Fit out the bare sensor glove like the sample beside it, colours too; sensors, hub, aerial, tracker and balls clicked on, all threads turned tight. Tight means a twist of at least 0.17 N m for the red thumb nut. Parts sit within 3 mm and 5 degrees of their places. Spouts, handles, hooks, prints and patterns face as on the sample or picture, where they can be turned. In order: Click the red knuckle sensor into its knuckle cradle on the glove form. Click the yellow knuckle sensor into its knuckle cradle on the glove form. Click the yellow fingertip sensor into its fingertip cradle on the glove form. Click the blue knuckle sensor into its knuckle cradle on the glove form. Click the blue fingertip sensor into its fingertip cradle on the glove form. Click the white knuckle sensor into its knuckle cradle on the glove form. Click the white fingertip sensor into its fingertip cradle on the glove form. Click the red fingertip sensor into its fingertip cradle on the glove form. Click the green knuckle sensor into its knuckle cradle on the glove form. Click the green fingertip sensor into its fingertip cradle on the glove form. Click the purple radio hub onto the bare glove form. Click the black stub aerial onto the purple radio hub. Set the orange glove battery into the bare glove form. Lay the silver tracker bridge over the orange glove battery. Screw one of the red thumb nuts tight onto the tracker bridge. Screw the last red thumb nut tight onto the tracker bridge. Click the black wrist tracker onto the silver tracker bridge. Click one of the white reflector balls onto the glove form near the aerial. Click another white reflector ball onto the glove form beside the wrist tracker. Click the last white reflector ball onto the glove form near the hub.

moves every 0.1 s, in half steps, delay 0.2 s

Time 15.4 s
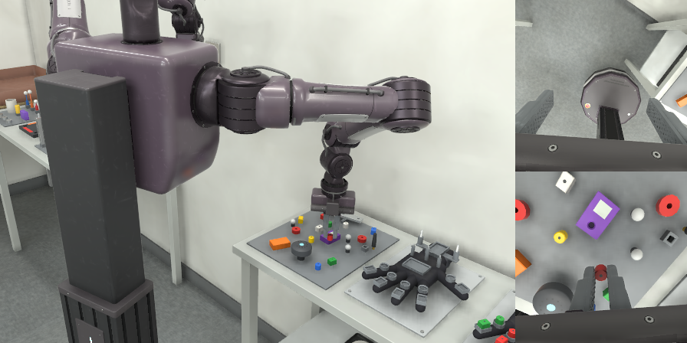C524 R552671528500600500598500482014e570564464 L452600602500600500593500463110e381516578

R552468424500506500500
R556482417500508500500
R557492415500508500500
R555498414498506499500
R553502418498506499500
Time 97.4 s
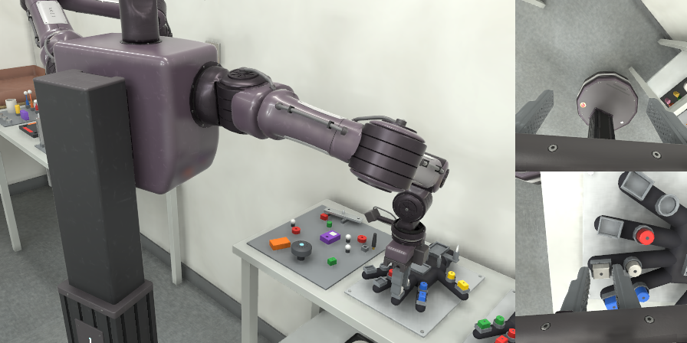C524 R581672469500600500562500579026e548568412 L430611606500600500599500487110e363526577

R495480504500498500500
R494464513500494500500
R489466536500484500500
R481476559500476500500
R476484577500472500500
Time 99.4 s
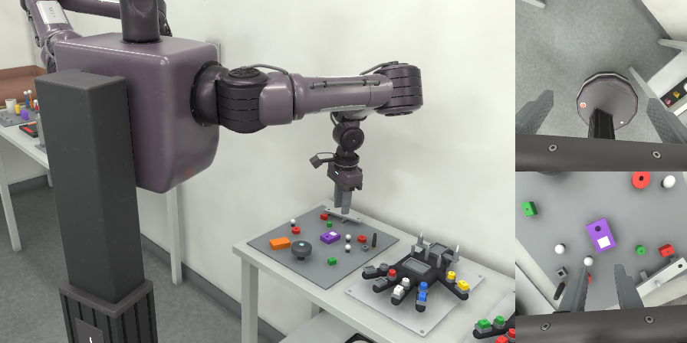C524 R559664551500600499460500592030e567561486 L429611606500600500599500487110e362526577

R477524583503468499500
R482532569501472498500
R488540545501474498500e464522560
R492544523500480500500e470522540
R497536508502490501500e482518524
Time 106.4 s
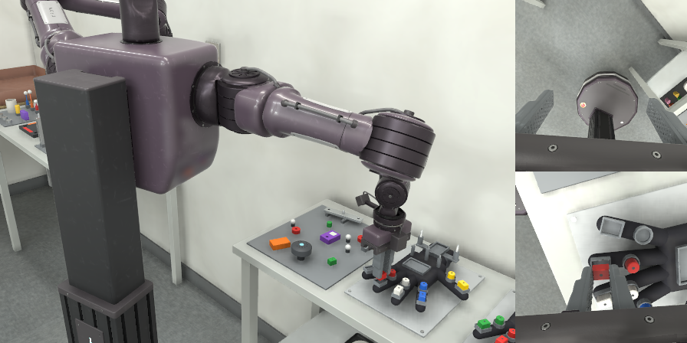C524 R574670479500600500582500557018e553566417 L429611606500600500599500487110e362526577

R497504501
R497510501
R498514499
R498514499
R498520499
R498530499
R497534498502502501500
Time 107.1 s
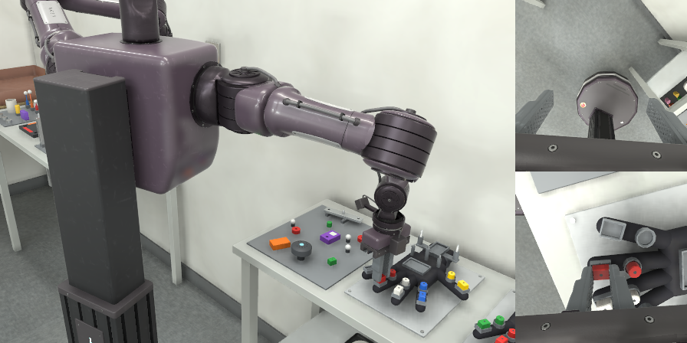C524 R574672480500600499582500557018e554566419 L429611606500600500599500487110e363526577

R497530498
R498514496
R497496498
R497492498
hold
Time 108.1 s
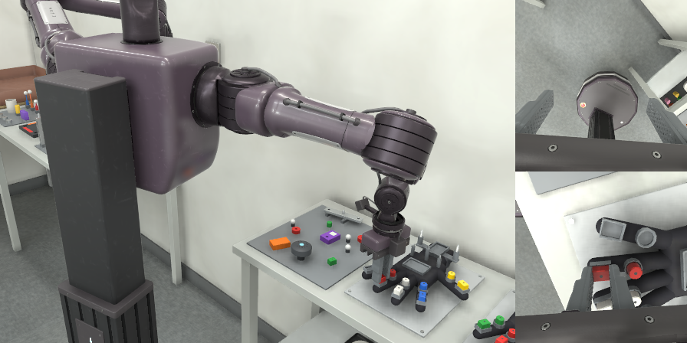C524 R574673480500600501582500557018e553566418 L430611606500600500599500487110e362526577

hold
hold
hold
hold
hold
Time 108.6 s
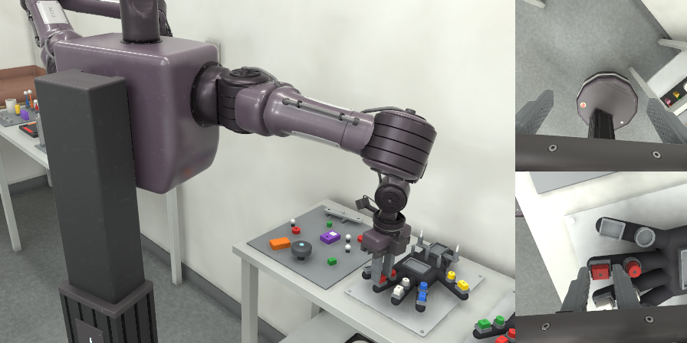C524 R574672479500600501582500557026e553566418 L429611606500600500599500487110e362526577

hold
hold
R496480502
R495464511500502500500
R488466533
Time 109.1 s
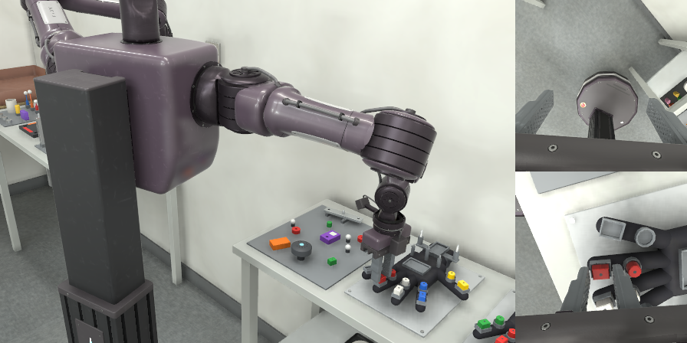C524 R574672479500600500582500557026e553566417 L429611606500600500599500487110e362526577

R485476557500502500500
R483484575
R482488583500504500500
R479492591
R477494595500504500500
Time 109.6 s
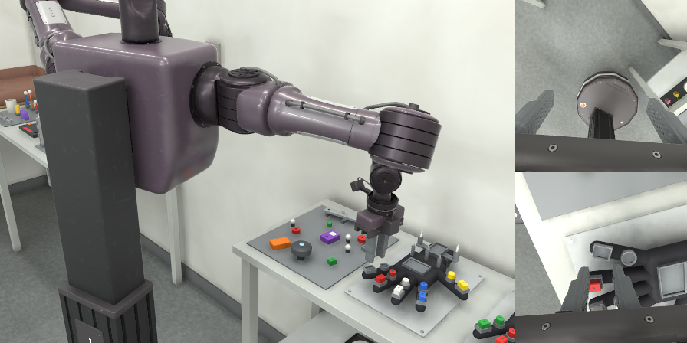C524 R570665494500600501583500556026e561565429 L429611606500600500599500487110e363526577

R477496599500504500500e541490607
R477496599500504500500e531490610
R478496600e519492610
R478500600500502500500e512496610
R475502601500504500500e505498610
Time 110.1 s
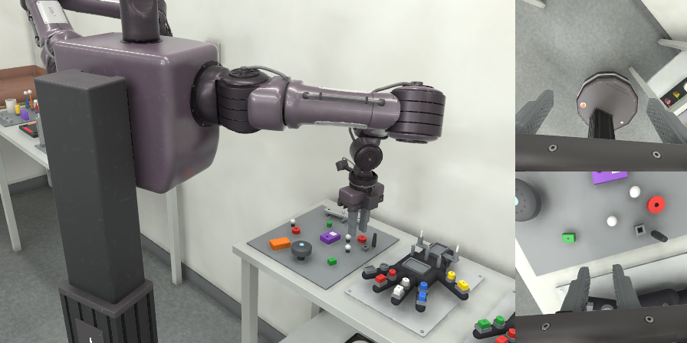C524 R565664521500600500585500552026e570563457 L429611606500600500599500487110e362526577

R477504599500504500500
R478510597503504499500
R478518593503504499500
R482526579
R487532565500502500500
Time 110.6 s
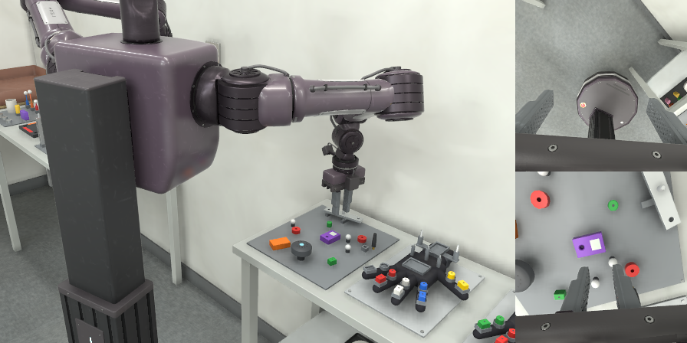C524 R559666549500600500587500549026e567565485 L429611606500600500599500487110e362526577

R492540542
R494542520
R497534505
R500524500503502499500
R500512496
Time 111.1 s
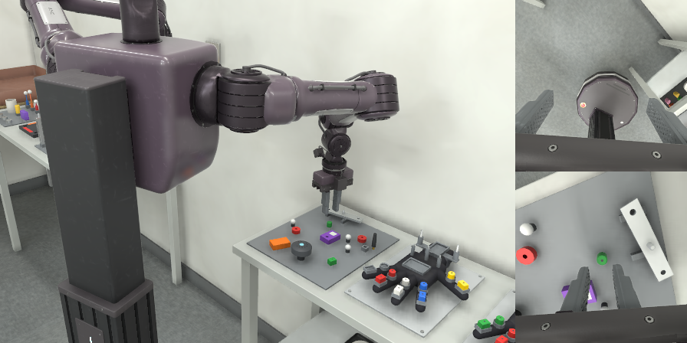C524 R556676563500600499588500548026e562571498 L429611607500600500599500487110e362526577

R501502498500500500500
hold
hold
hold
hold
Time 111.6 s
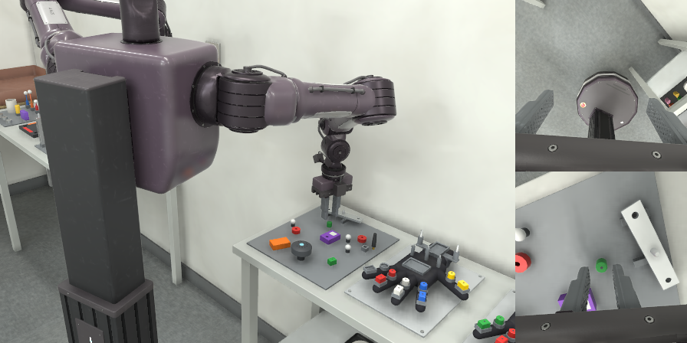C524 R556679563500600500588500548026e562572498 L429611606500600500599500487110e362526577

R500498496
hold
R500498496
Re497496508
hold
hold
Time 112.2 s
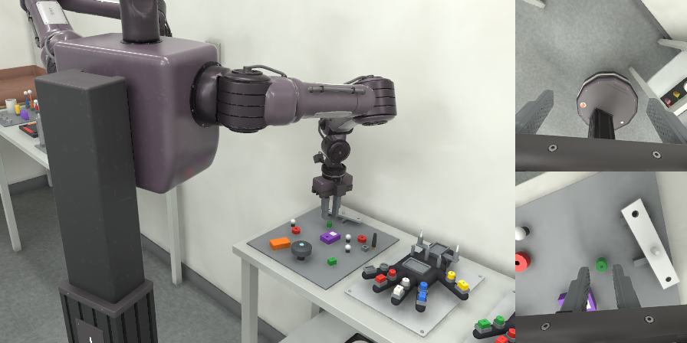C524 R556679562500600500588500548026e562572498 L429611606500600500599500487110e362526577

R499512497
R499526497
R498526499
R498518499
R499510497
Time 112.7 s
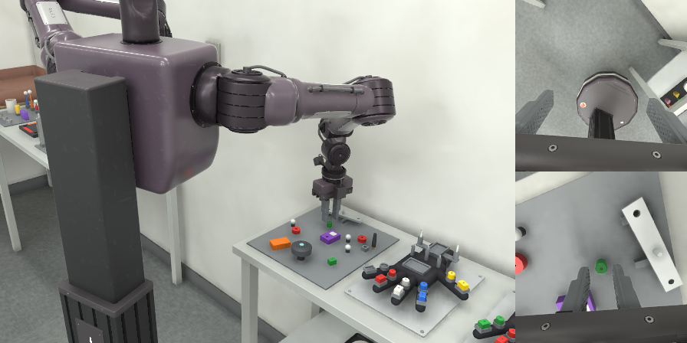C524 R556683562500600500588500548026e561574499 L429611606500600500599500487110e362526577

hold
hold
R499498497500500500474
hold
hold
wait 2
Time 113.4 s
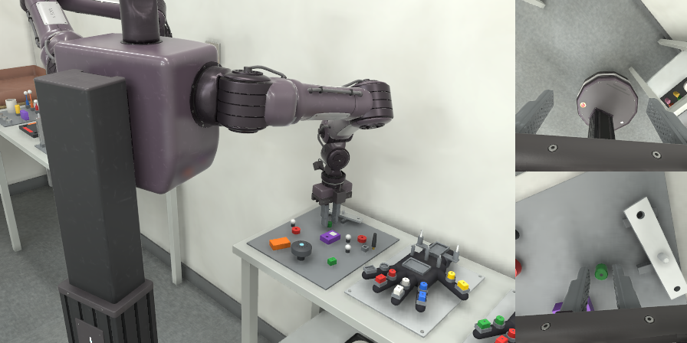C524 R556685562500600500588500548026e561574500 L429611606500600500599500487110e362526577

hold
hold
hold
R499476497
R500454496
R503442488
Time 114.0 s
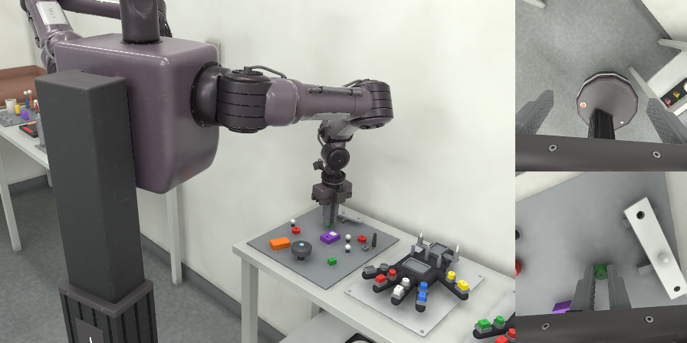C524 R556684562500600499588500548014e561574499 L429611606500600500599500487110e362526577

R506438473
R513438454e521466452
R522444433e523464434
R528456416500502500500
R532470406
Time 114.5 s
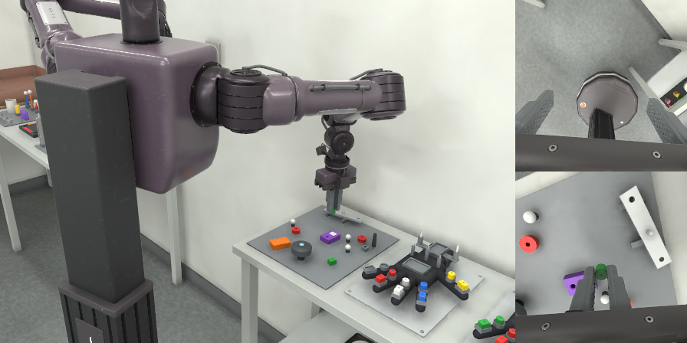C524 R559668555500600500588500548014e567564486 L429611606500600499599500487110e362526577

R532482399
R533490397
R533496397
R533500397
R534502398
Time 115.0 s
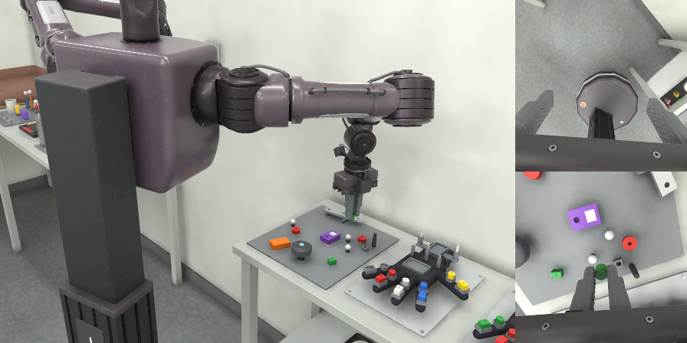C524 R568662528500600500588500547014e570563458 L429611606500600500599500487110e362526577

R532504402
R528506409
R525510421
R520518439500502500500
R514524457
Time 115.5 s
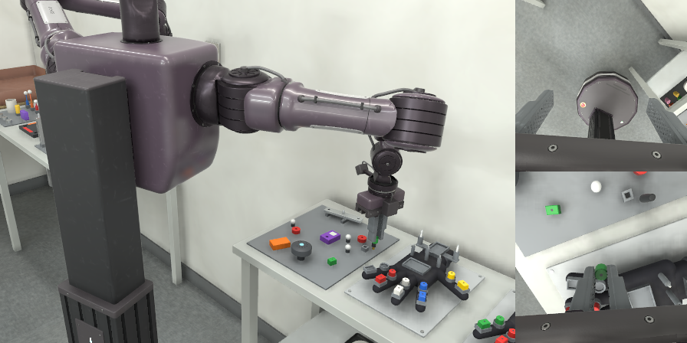C524 R577663502500600500588500547014e563564434 L429611606500600500599500487110e362526577

R505524477
R500522493
R498514499
hold
hold
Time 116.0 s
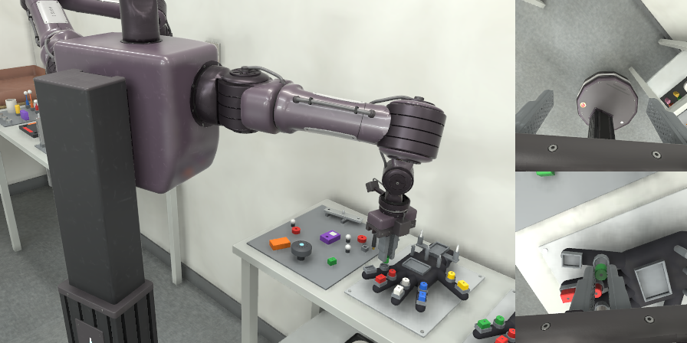C524 R580670494500600500589500546014e562565431 L429611606500600500599500487110e362526577

hold
hold
R497498501
R496498502
R496498502
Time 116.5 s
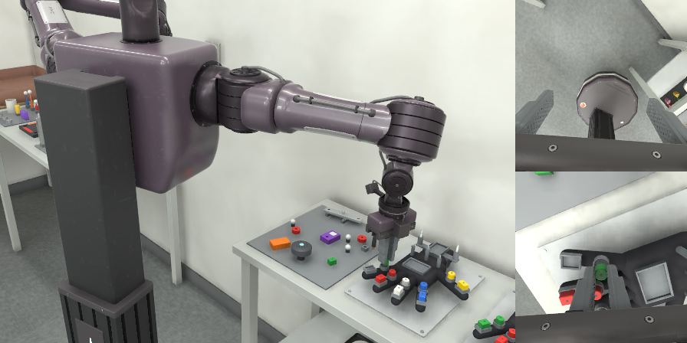C524 R580670494500600500589500546014e562565431 L429611606500600500599500487110e362526577

hold
hold
R498502499
R498506499
R498510499
R498510499
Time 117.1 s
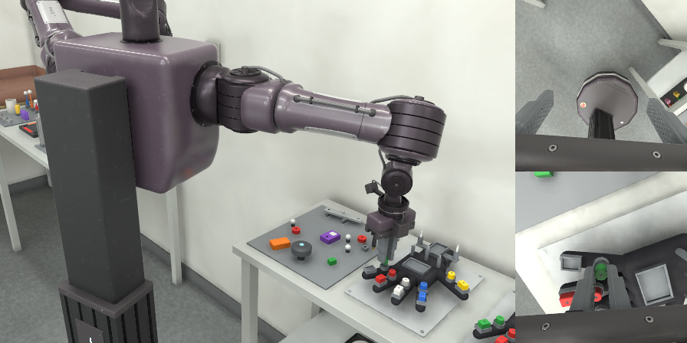C524 R580670495500600500589500546014e562565432 L429611606500600500599500487110e362526577

R498506499
R497502501
hold
hold
hold
